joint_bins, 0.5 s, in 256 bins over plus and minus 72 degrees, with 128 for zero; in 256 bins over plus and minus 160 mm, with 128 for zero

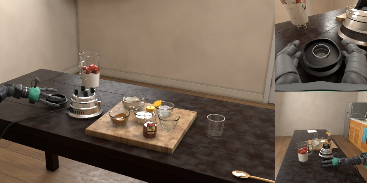R joints -98 9 22 -67 -52 166, 141 680 815, 64 70 -31, 74 -68 0, 113, tips 18 -65 147, 18 64 147, -18 67 146, -18 -68 146. Torso joints 561. Camera 1280 -672 1500, -41 84 -35, 90 44 1

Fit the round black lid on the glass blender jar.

128 128 128 127 128 128 233 128 128 128 128 128 128 128 127 128 128 130 128 166
